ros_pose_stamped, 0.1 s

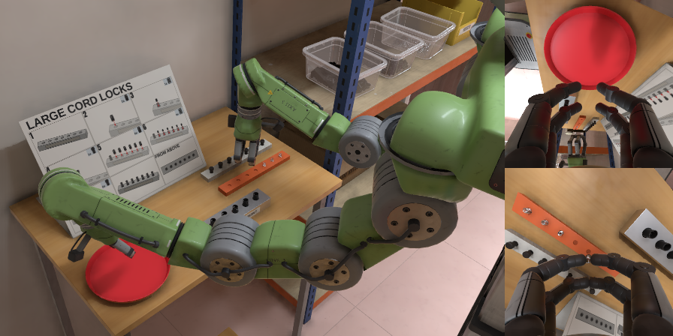R 589 -123 72, 1 0 -100, -45 89 0, 4, tips 18 -10 131, 18 10 131, -18 6 129, -18 -6 130. L 607 302 105, 3 -45 -89, 100 7 0, 21, tips 18 19 146, 18 -19 146, -18 -18 146, -18 19 147. Base. Camera -24 780 943, 42 -64 -64, -81 -58 4
right_pose: {position: {x: 0.5886, y: -0.1230, z: 0.0720}, orientation: {x: -0.229, y: 0.973, z: -0.001, w: 0.003}}
right_gripper: {position: 0.0041}
right_thumb: {thumb_x: 0.0184, thumb_y: -0.0104, thumb_z: 0.1307}
right_index: {index_x: 0.0184, index_y: 0.0097, index_z: 0.1306}
right_middle: {middle_x: -0.0184, middle_y: 0.0062, middle_z: 0.1294}
right_ring: {ring_x: -0.0184, ring_y: -0.0062, ring_z: 0.1296}
left_pose: {position: {x: 0.6067, y: 0.3021, z: 0.1047}, orientation: {x: 0.665, y: 0.710, z: -0.159, w: 0.171}}
left_gripper: {position: 0.0214}
left_thumb: {thumb_x: 0.0183, thumb_y: 0.0185, thumb_z: 0.1461}
left_index: {index_x: 0.0184, index_y: -0.0189, index_z: 0.1462}
left_middle: {middle_x: -0.0184, middle_y: -0.0184, middle_z: 0.1464}
left_ring: {ring_x: -0.0184, ring_y: 0.0188, ring_z: 0.1466}
base: {forward: 0.0000, left: 0.0000, turn_left: 0.000}

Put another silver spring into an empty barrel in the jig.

right_pose: {position: {x: 0.5759, y: -0.0726, z: 0.0857}, orientation: {x: -0.230, y: 0.973, z: -0.001, w: -0.001}}
right_gripper: {position: 0.0000}
right_thumb: {thumb_x: 0.0184, thumb_y: -0.0070, thumb_z: 0.1291}
right_index: {index_x: 0.0184, index_y: 0.0042, index_z: 0.1280}
right_middle: {middle_x: -0.0184, middle_y: 0.0029, middle_z: 0.1279}
right_ring: {ring_x: -0.0184, ring_y: -0.0028, ring_z: 0.1279}
left_pose: {position: {x: 0.6069, y: 0.3023, z: 0.1045}, orientation: {x: 0.665, y: 0.710, z: -0.159, w: 0.171}}
left_gripper: {position: 0.0215}
left_thumb: {thumb_x: 0.0183, thumb_y: 0.0191, thumb_z: 0.1460}
left_index: {index_x: 0.0184, index_y: -0.0191, index_z: 0.1463}
left_middle: {middle_x: -0.0184, middle_y: -0.0182, middle_z: 0.1467}
left_ring: {ring_x: -0.0184, ring_y: 0.0189, ring_z: 0.1466}
base: {forward: -0.0001, left: -0.0001, turn_left: 0.000}
